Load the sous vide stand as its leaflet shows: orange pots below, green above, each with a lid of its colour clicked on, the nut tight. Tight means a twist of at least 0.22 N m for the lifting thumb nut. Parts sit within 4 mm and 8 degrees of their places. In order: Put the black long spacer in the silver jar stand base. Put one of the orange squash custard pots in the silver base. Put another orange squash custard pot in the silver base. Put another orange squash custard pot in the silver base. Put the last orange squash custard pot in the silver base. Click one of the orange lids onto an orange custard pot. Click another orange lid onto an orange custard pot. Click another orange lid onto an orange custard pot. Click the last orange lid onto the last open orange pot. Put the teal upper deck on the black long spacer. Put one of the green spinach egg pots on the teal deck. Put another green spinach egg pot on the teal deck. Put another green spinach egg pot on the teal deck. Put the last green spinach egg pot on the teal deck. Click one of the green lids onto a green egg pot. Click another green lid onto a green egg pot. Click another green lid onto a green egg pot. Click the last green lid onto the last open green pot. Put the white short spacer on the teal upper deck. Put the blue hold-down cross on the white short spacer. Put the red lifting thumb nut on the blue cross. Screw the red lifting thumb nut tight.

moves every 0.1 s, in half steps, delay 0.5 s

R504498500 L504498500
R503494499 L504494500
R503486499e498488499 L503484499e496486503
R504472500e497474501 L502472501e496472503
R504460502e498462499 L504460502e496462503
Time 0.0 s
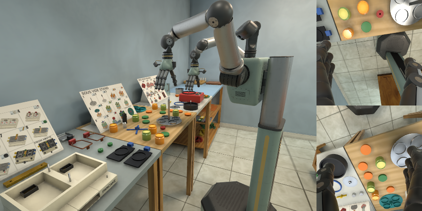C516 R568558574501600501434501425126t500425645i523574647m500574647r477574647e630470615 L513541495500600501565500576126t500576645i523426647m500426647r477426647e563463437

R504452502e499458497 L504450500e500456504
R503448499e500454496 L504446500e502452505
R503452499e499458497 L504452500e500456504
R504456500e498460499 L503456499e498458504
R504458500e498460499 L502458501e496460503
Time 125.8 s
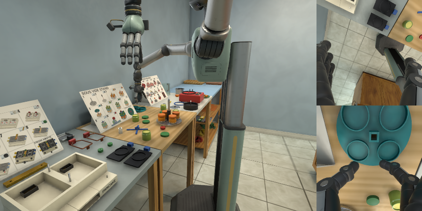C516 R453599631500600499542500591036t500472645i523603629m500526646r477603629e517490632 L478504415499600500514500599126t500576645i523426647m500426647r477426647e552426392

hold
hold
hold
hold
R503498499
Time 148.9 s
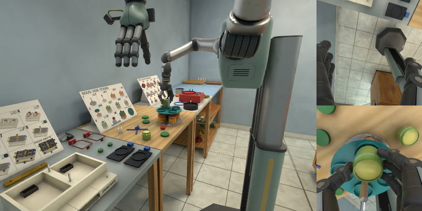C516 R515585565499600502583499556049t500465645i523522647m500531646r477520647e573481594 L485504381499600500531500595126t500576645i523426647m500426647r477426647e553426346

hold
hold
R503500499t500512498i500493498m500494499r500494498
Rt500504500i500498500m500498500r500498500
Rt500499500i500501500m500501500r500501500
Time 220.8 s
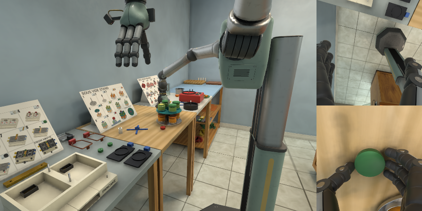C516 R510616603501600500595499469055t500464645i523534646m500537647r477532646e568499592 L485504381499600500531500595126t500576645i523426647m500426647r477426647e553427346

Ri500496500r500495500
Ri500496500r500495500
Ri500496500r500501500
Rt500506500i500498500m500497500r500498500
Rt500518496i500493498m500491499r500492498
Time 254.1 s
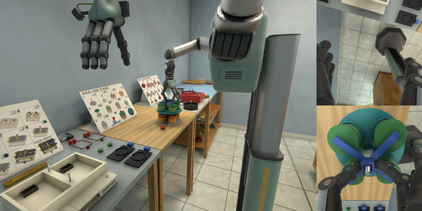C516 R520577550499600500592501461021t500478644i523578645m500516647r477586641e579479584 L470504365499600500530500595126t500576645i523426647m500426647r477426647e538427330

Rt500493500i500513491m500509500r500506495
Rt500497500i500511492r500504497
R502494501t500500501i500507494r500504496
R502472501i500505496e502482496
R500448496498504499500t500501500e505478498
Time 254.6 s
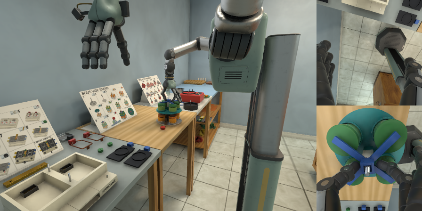C516 R520578550499600500592501461039t500470645i523587640m500526646r477592638e580479584 L470504365499600500530500595126t500576645i523426647m500426647r477426647e538427330

R496440482498530499500r500505496e496476495
R493448470500558500500e481474493
R489456461500574500500r500505496e471476490
R486464457498580499500r500504497e465478489
R488476458498580499500r500504497e463466484
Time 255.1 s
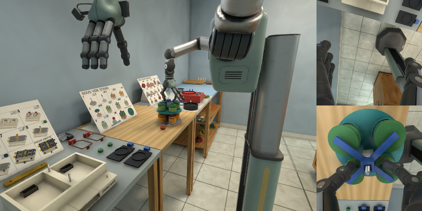C516 R520574550499600500592501460049t500466645i523601630m500532646r477594636e581477583 L470504365500600500530500595126t500576645i523426647m500426647r477426647e539427330

R487484460498582499500e462466483
R487494460498580499500r500504497e459480484
R488506458498580499500e454490484
R488522458498582499500
R487534460499582502500
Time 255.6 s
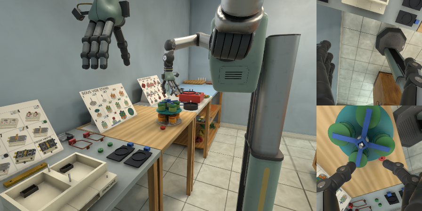C516 R517561541499600500554500416048t500466645i523602629m500532646r477598633e574469581 L470504365499600500530500595126t500576645i523426647m500426647r477426647e538427330

R487548460499582502500
R487562460498582499500e440524481
R487576460497582501500e440540481
R489586461499578502500e445562485
R490600466499570502500e445572481
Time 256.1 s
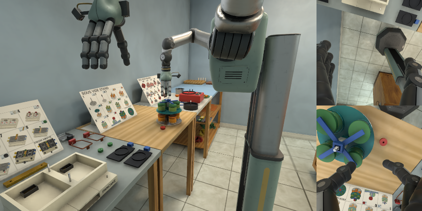C516 R513564530500600500480500402048t500466645i523602629m500532646r477602629e562468576 L470504365499600500530500595126t500576645i523426647m500426647r477426647e538427330

R492604471497556501500
R495588484499536502500
R500564496499516502500
R503536499
hold
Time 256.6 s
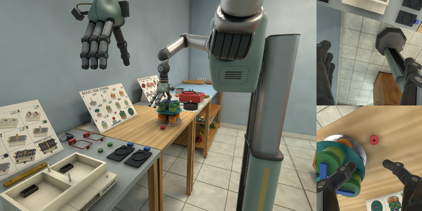C516 R509584519500600500419500442048t500466645i523602629m500532646r477603629e545480571 L470504365499600500530500595126t500576645i523426647m500426647r477426647e539427330

hold
hold
R501518503
R500540504
R502554505e489530490
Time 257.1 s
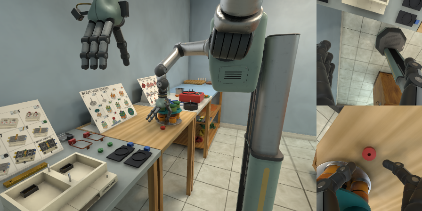C516 R507602516500600500408500462048t500466645i523602629m500532646r477603629e541491569 L470504365499600500530500595126t500576645i523426647m500426647r477426647e539427330

R500556504e489530490
R501546503e491526491
R502528501
R502512501
hold
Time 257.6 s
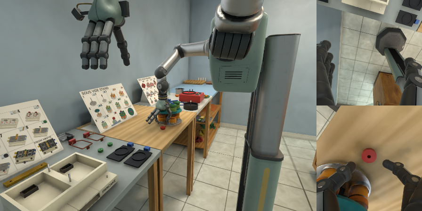C516 R507608517500600500408500462048t500466645i523602629m500532646r477603629e540495568 L470504365499600500530500595126t500576645i523426647m500426647r477426647e539427330

hold
hold
Rt500501500m500499500
Rt500504500m500495500
hold
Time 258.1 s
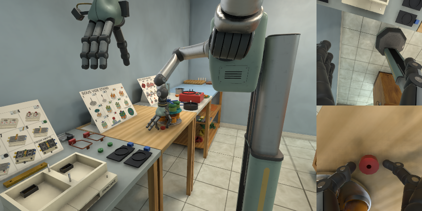C516 R507616517500600500408500462048t500466645i523602629m500532646r477603629e539499567 L470504364499600500530500595126t500576645i523426647m500426647r477426647e539427330

hold
Rt500504500m500495500
Rt500504500
Rt500504500m500496500
Rt500505500m500496500
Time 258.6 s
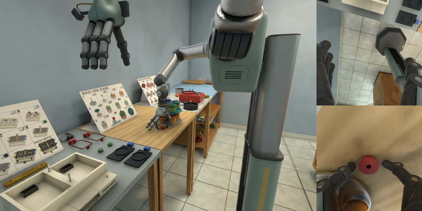C516 R507616517500600500408500462045t500467645i523602629m500530646r477603629e539499567 L470504365499600500530500595126t500576645i523426647m500426647r477426647e538427330

Rm500496500
Rm500496500
Rt500505500m500496500
Rm500496500
R500502500m500496500
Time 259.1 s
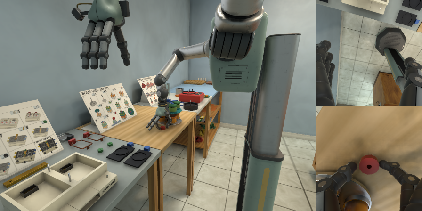C516 R507616517500600500408500462038t500469645i523602629m500524646r477603629e539499567 L470504365499600500530500595126t500576645i523426647m500426647r477426647e538427330

Rt500502499m500497499
Rt500507498i500497503m500491497r500496503
Rt500511497i500494505m500486494r500494505
R502498501t500512497i500494505m500486495r500494505
R500478500i500494505r500494505
R500448500i500494505r500494505
R503412499i500493505m500486495r500493505
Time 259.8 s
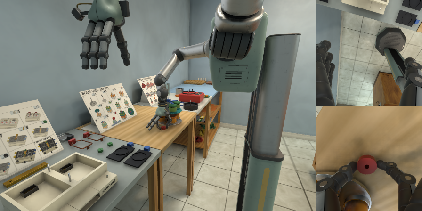C516 R507616517500600500408500462032t500470645i523602630m500519646r477602630e539499567 L470504365499600500530500595126t500576645i523426647m500426647r477426647e538427330

R504386500500496500500r500493504e518430514 Le496500503
R510382507503476499500r500493504e522420514
R511388514503454499500i500496503r500493504
R512406520501436498500i500495503r500493504
R513424522501426498500i500496502r500493504
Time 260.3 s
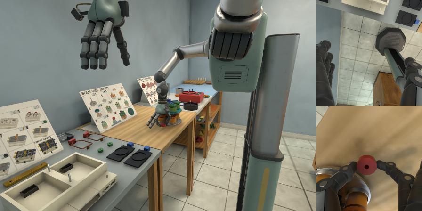C516 R507606517500600500408499462030t500471644i523593637m500519646r477593637e541493569 L470504365500600500530500595126t500576645i523426647m500426647r477426647e539427330

R515438523500422500500i500499500
R515448523500422500500i500499501r500496501e536464509
R513454522503422499500i500496502
R514458521503422499500i500497502r500498501
R514464521500420500500i500501499
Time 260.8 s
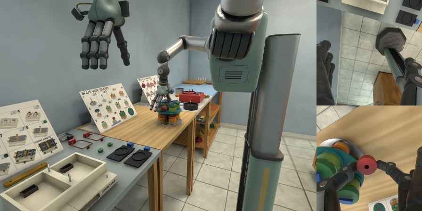C516 R509578521500600500434500425030t500471644i523585642m500519646r477582643e550476573 L470504364500600500530500595126t500576645i523426647m500426647r477426647e538427330

R515472523500422500500i500500499
R515478523503424499500e524486506
R513480522503422499500i500498501e522486505
R511484522502422501500i500495502e524494506
R513488522500422500500e527500509
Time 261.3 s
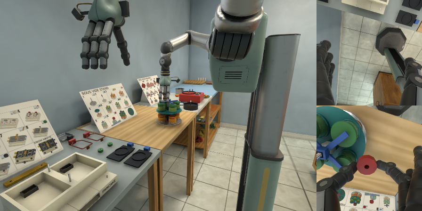C516 R513566527500600500502500400030t500471644i523583643m500519646r477578645e561469576 L470504365500600500530500595126t500576645i523426647m500426647r477426647e539427330

R516492522500422500500e522500505
R516494522502424501500
R515496523502424501500
R513498522502424501500
R513500522502422501500
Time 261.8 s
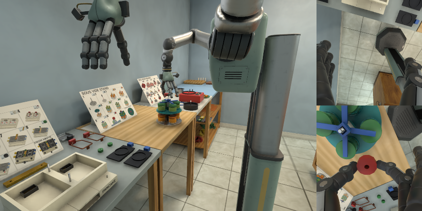C516 R516562533500600500569500428030t500471644i523579644m500519646r477578646e569467579 L470504365500600500530500595126t500576645i523426647m500426647r477426647e539427330

R514502521503422499500e516500504
R514504521503422499500e518498505
R514504521500422500500
R513506522500422500500
R513508522502424501500
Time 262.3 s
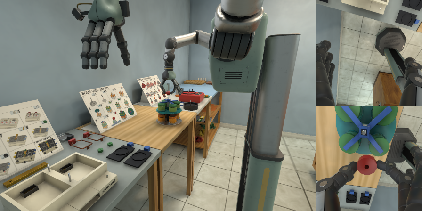C516 R519561539500600500600500492030t500471644i523578645m500519646r477578646e576469581 L470504365499600500530500595126t500576645i523426647m500426647r477426647e539427330

R512508520502434501500
R512506515502444501500e516506504
R512506513500448500500e511502501
R508504511500456500500
R504502506502476501500
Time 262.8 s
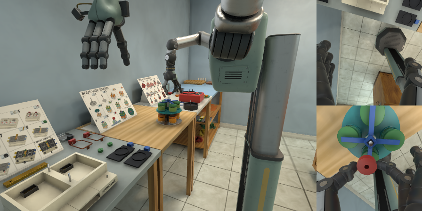C516 R522563545500600500579500561030t500471644i523578645m500519646r477578646e582471582 L470504365499600500530500595126t500576645i523426647m500426647r477426647e538427330

R504500502502492501500
hold
hold
hold
hold
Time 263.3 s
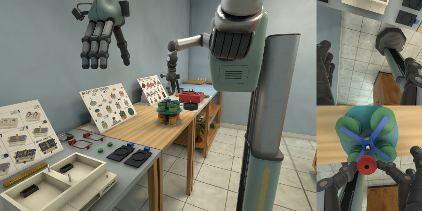C516 R524565549500600500547500588030t500471644i523578645m500519646r477578646e585473583 L470504365499600500530500595126t500576645i523426647m500426647r477426647e538427330

R501498498
R502498496
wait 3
R496502503500478500500
R492506507500454500500
R488508510500440500500
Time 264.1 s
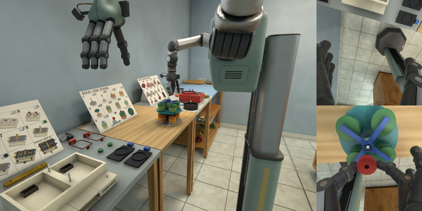C516 R524565548499600500547500588030t500471644i523578645m500519646r477578646e585473583 L470504365499600500530500595126t500576645i523426647m500426647r477426647e538427330

R487508509500434500500e489496499
R488508510501436503500e491492495
R491510509501444503500e494498499
R495512504502464501500
R500516500500486500500
R500516500
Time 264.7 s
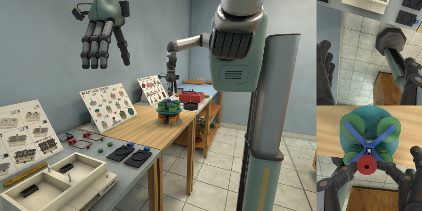C516 R522566550500600500513500599030t500471644i523578645m500519646r477578646e583473583 L470504365499600500530500595126t500576645i523426647m500426647r477426647e538427330

R503514499
R503508499
hold
hold
R503500499500534500500
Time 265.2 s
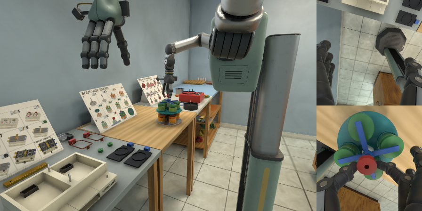C516 R520570551499600500479500598030t500471644i523578645m500519646r477578646e582473583 L470504365499600500530500595126t500576645i523426647m500426647r477426647e538427330

R502500496499570497500t500509498m500488496
R500500496499592497500e487498498
R500500496498606499500
R498500495499612502500
R498500495499612502500t500508498m500488496e494502499
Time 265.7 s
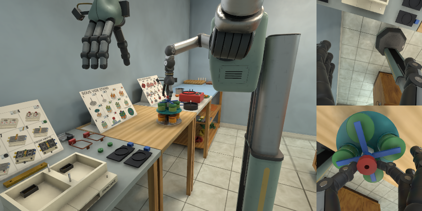C516 R520571552499600500482500598030t500471644i523578645m500519646r477578646e581474583 L470504365499600500530500595126t500576645i523426647m500426647r477426647e538427330

R497500496500614500500
R496500498498614499500
R498500499497616501500e500504500
R497500501499612502500
R499500502499614502500
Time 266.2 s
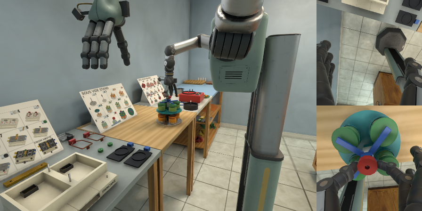C516 R520571551500600500568500573030t500472644i523578645m500520646r477578646e580475583 L470504365499600500530500595126t500576645i523426647m500426647r477426647e538427330

R499500502499614502500e500504500
R499500502500614500500
R501498503500614500500
R500500504499614502500e500504500
R503500504499616502500
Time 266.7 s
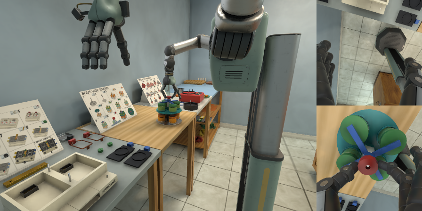C516 R520571550500600500597500477030t500473644i523578645m500521646r477578646e580476583 L470504365499600500530500595126t500576645i523426647m500426647r477426647e538427330

R503498504498614499500t500505499
R503500504498614499500e496500498
R505500503500612500500
R505498503500614500500
R505500503498616499500
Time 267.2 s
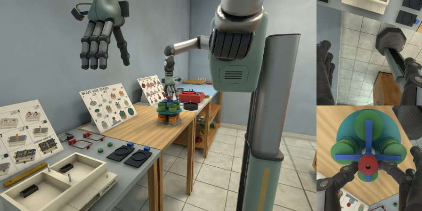C516 R519571550500600500527500404030t500473644i523578645m500521646r477578646e580477583 L470504364499600500530500595126t500576645i523426647m500426647r477426647e538427330

R506500501498614499500e499502502
R506500501498612499500
R507500499500612500500
R507498499500614500500e498500499
R505498498498612499500
